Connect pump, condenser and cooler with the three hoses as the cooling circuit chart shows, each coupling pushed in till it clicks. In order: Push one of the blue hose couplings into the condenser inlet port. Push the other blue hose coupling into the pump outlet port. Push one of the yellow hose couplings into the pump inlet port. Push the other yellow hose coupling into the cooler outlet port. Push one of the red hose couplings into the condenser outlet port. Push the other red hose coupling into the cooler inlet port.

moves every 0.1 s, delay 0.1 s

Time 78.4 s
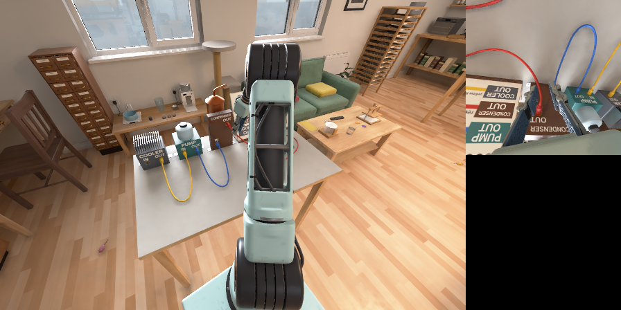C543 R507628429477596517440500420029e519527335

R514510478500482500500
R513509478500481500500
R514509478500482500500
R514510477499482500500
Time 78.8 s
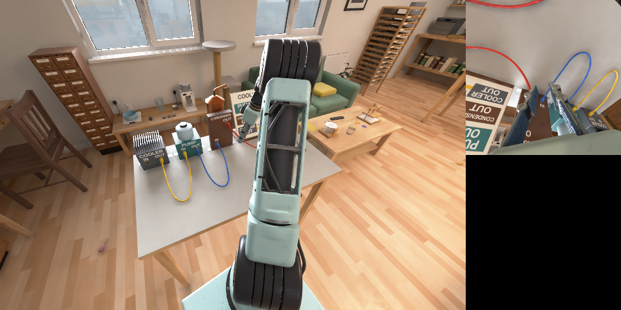C543 R514632418473596510468501405029e526526333

R514510477499481500500
R513509478499481500500
R513510478500482500500
R514510477500482500500
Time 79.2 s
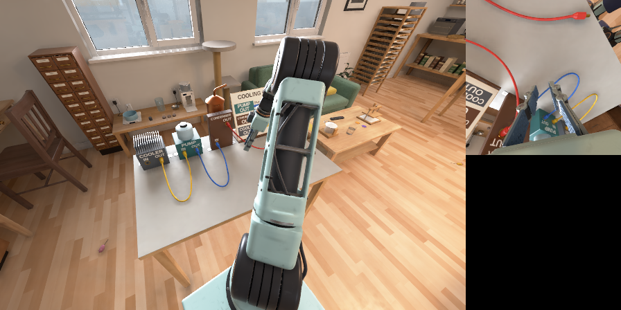C543 R519636409471596502492500400029e531525331

R514509477499482500500
R513509478499482500500
R514510478500482500500
R514510478500482500500
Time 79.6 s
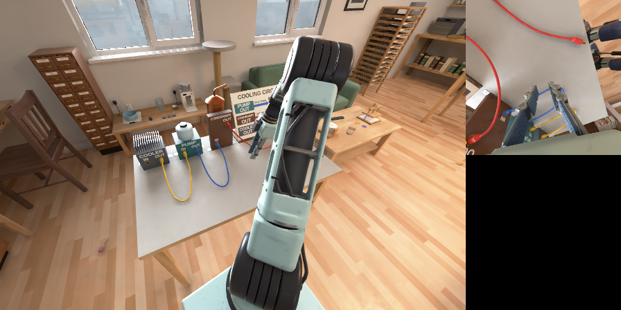C543 R525640399471596494519500402029e535525330

R514510478499481500500
R513510478499482500500
R513510477500482500500
R514509478500482500500
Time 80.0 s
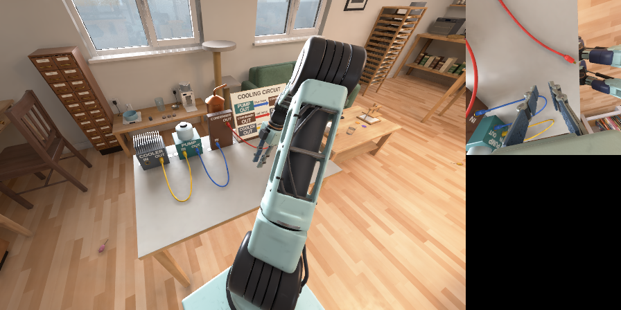C543 R531645388474596486549500413029e539526328

R514510478499482500500
R513512478499482500500
R513513479500482500500
R512514481500482500500
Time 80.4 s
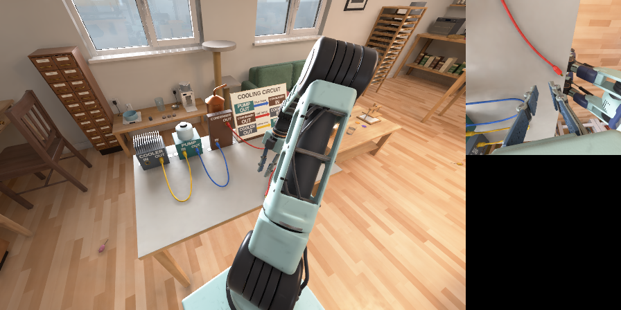C543 R536649380478595480568500427029e542526327

R512516482500482500500
R510518484500482499500
R507519488500484499500
R505520492499486500500
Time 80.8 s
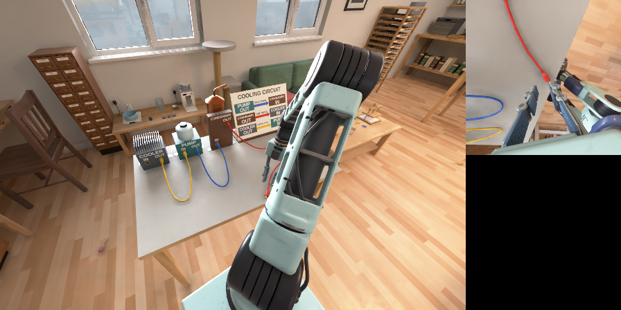C543 R541657372484596475586500448029e544528329

R503518496499489500500e511512507
R501515499500492500500e513511504
R501509500e508506502
Re503502500
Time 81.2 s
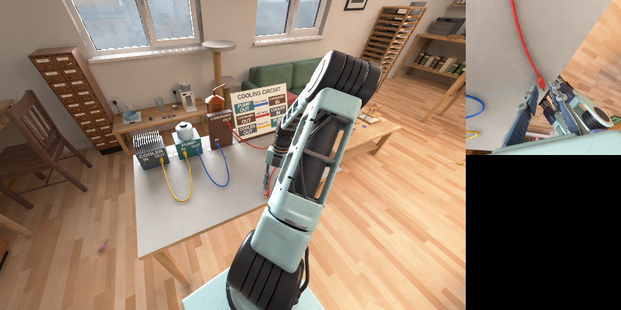C543 R542664371488595472592500462029e548532331

hold
hold
R498503499
R497508499
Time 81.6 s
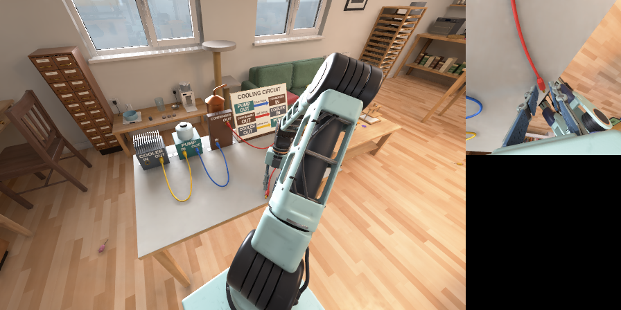C543 R542664371488595472592500462029e549533331

R497511499500499499500
R498512499
R498511499
R499509500
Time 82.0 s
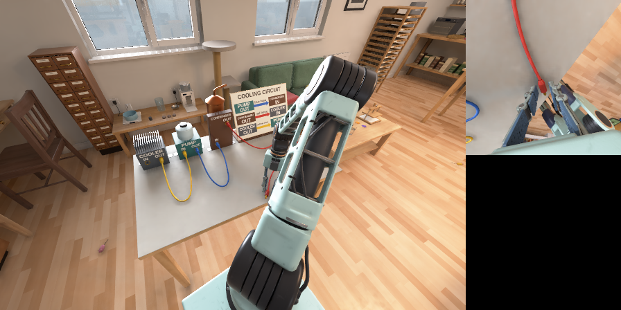C543 R541669370489595472593499462029e549535333

R500506500
R500503500
hold
R500500500500500500471
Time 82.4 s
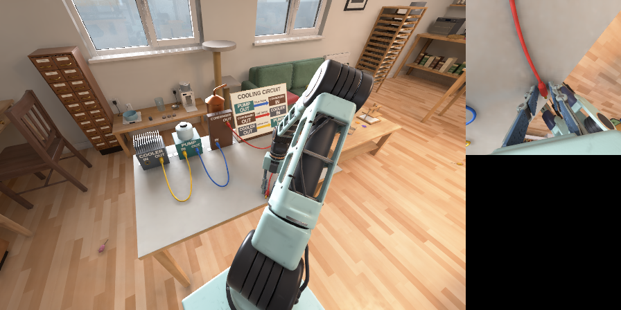C543 R541671370489595472593499462029e549536334

hold
hold
hold
hold
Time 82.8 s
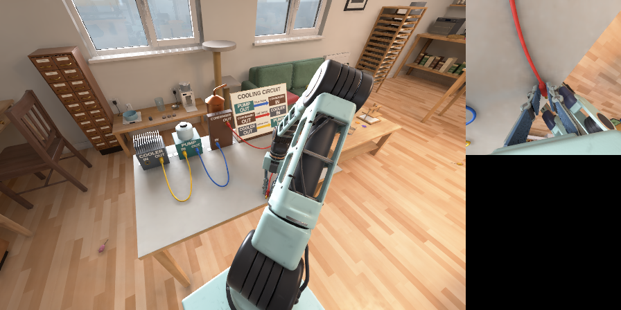C543 R541671370489595472593499462017e549536334

hold
R500498500
R500489500500502500500
R498478500500504500500
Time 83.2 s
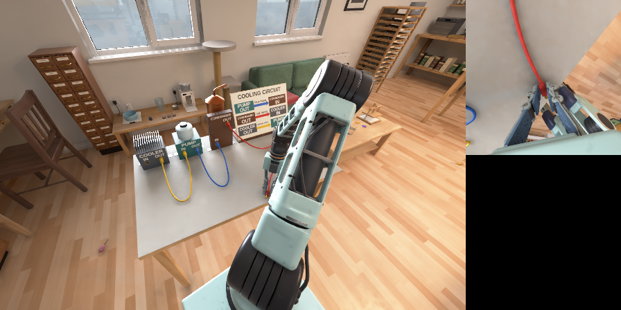C543 R541670370489595472593499462016e549535333

R493470500500509500500
R486468500500514500500
R476472501500517501500
R467478502500517501500
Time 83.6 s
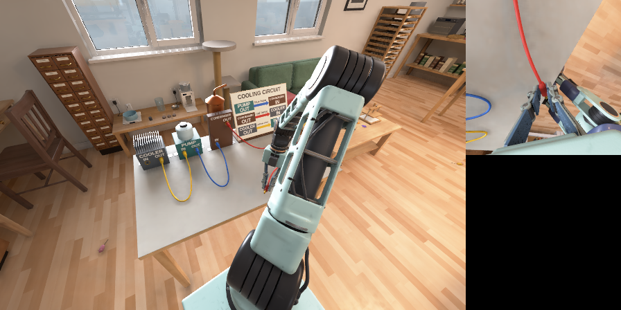C543 R536657371485596475585500447016e545526326

R460486503500518500500
R456492503500518500500
R456497503500518501500
R457499503500518501500
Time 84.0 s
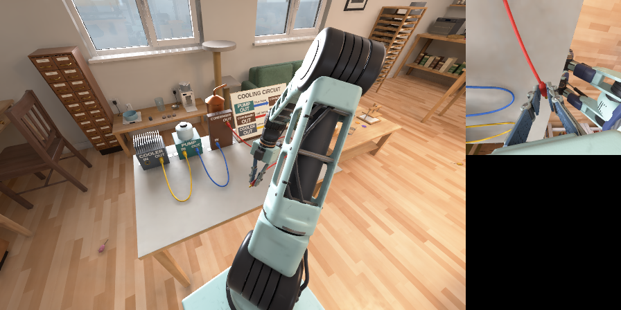C543 R519652372479596480568500426016e537522324

R457500503500519501500
R456500502500519501500
R456500502500518500500
R456500503500518500500
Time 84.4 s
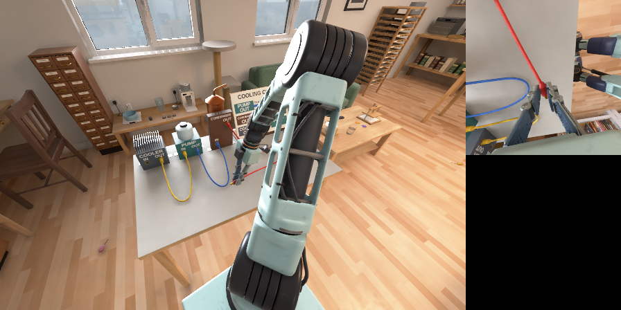C543 R500652373474596486545500410016e529520324

R455500503501518501500
R456500503501518501500
R456499502500518500500
R456500502500519500500
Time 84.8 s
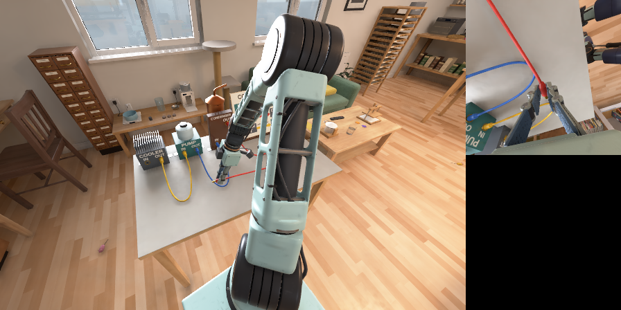C543 R481652374471596494519500402016e519518325

R455500503501519501500
R456500503501518501500
R456499503500518500500
R457499503500519500500
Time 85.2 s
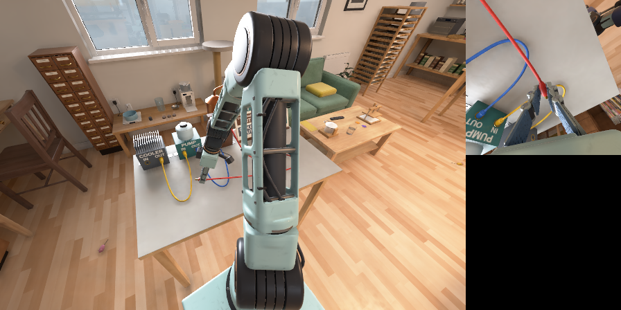C543 R461652375471596503491500400016e507518324

R456500503500519500500
R457500502500518500500
R456500502500518500500
R456500502501518500500
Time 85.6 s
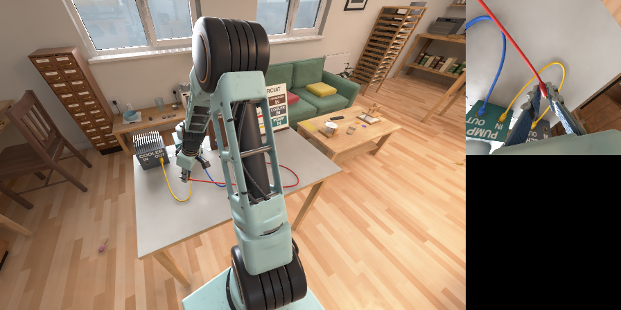C543 R442652377473596510464500407016e492519321

R456500503501519500500
R456500503501519500500
R456500502500518501500
R456500502500518501500
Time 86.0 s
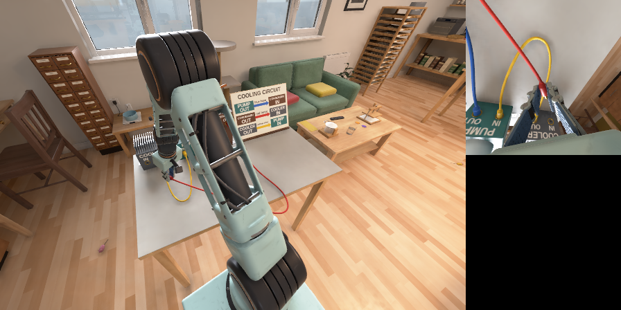C543 R423653378477596518439500420016e474523316

R457500503501519500500
R457502504501519500500
R458506507500519500500
R462510511500518500500e461532490
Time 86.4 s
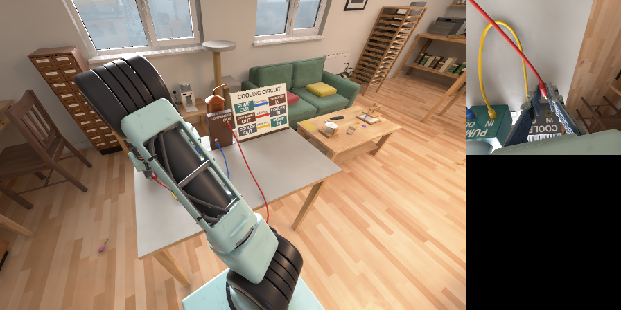C543 R405653380483596523420500440016e456533310

R470516517501516501500
R480520520501512501500
R489516522501507501500
R493509519
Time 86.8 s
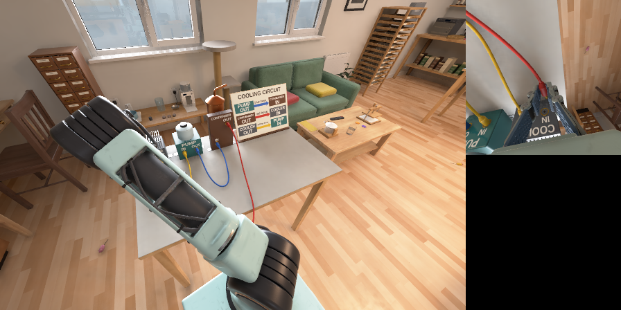C543 R393660387489596526409501459016e445547311

R496503511
hold
hold
hold
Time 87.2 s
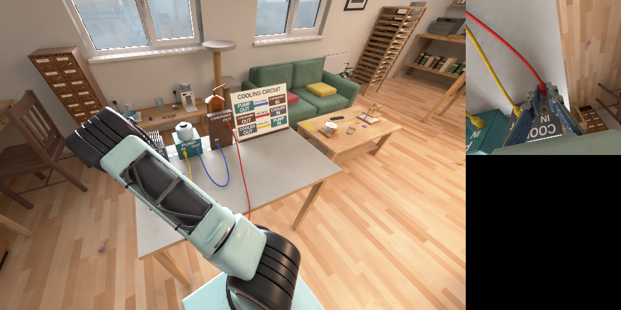C543 R391662391488596527409500460016e445549313

hold
hold
R501499505
R502499510499501500500
R503499514
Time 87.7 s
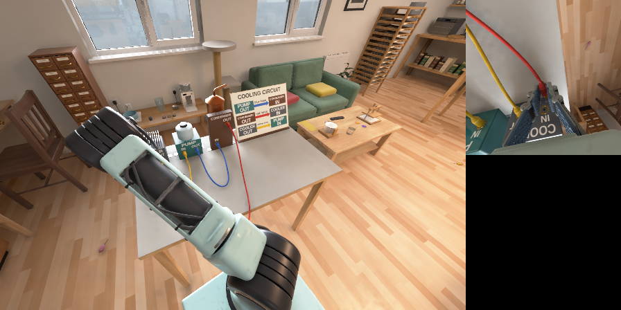C543 R392661393489596527409500460016e445550315

R503499514500501500500
R501499513500501500500
R500499513500501500500
R498500511
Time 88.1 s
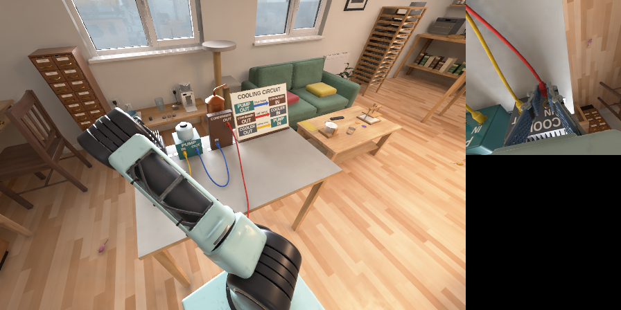C543 R392661399489596526408500461016e446553318

R497500509
R496500508
R496500507
R496499508
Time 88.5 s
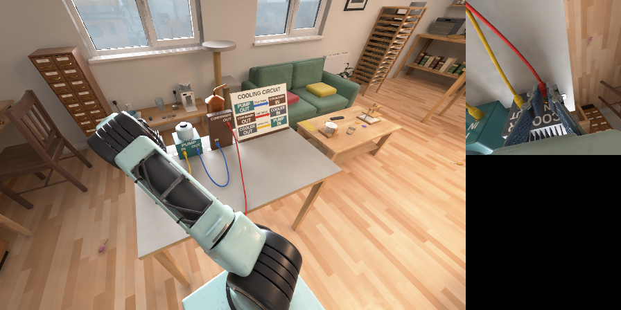C543 R391661402489596526408500461016e446556321

R497499510
R496499511501500501500
R496499511503501502500
R496498512
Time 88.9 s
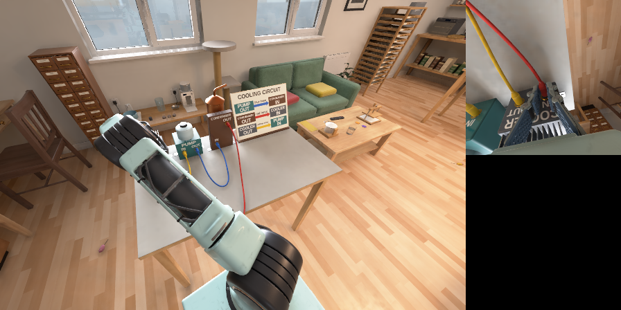C543 R390661405489596526408500461016e446559323

R495498514503500501500
R494498516
R495498514
hold
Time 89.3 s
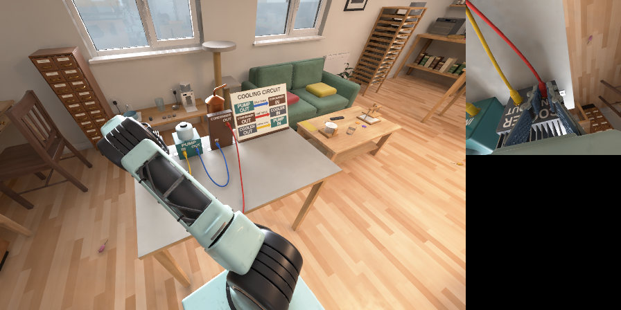C543 R389661407490596526408500461016e445561325

R495498514
hold
hold
R498499508503500502500
R499500502501500501512
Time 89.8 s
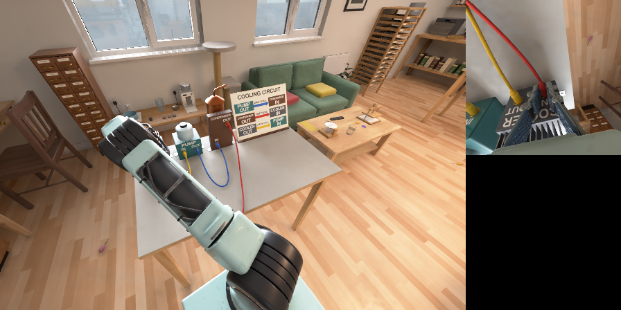C543 R389661406489596526408500461016e446560324

R500500501
hold
hold
R500498499
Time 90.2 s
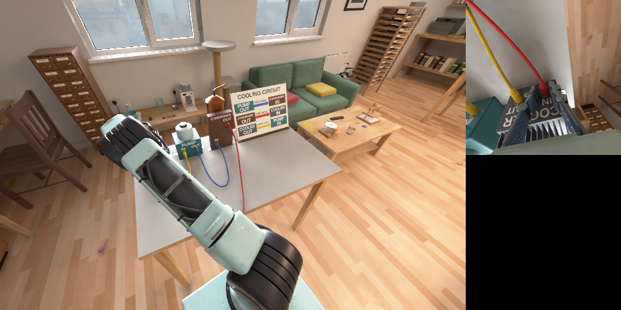C543 R389661406489596526408500461028e446559323

R501491497
R503481494
R505471488
R507466483499500500540
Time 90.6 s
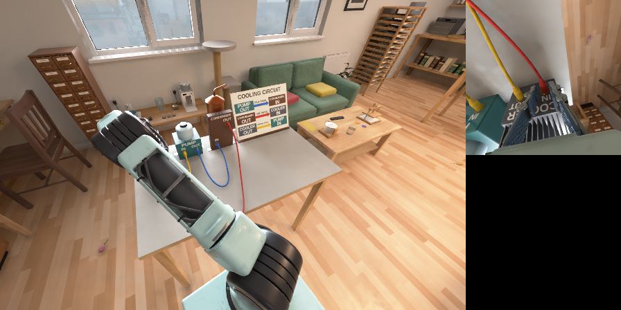C543 R391654403489596526408500461029e447552320

R509463479499500499540
R511463476499500499540
R512463472500499499538
R513464471500499499540
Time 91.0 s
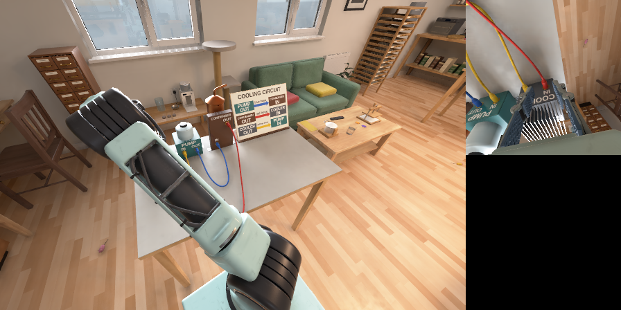C543 R395637393488596526408500461061e453537310

R512469473499500499540e513473475
R511474477499500499540e512479479
R508480482499500499540e510484485
R506485487499500499534e508489490
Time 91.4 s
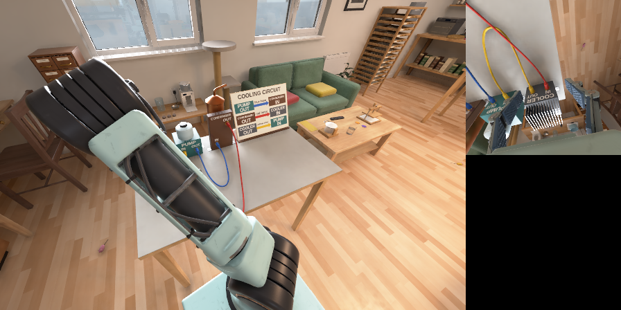C543 R399625383489596526408500460118e458526301

R503492493e504495495
Re500499499
hold
hold
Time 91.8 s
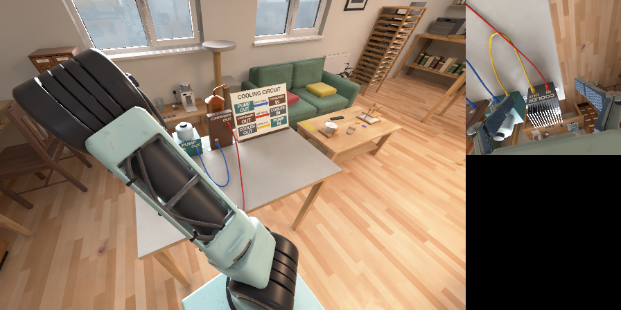C543 R400624381489596525408500460137e459525299

hold
hold
hold
hold
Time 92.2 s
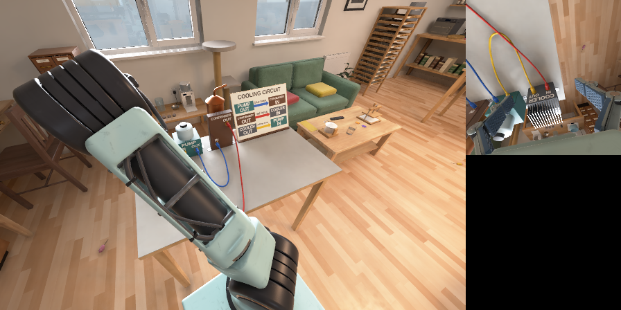C543 R400624381489596525408500460137e459525299

hold
hold
hold
hold
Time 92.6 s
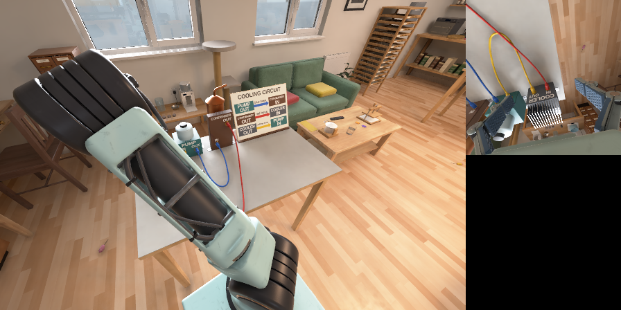C543 R400624381489596525408500460137e459525299

done
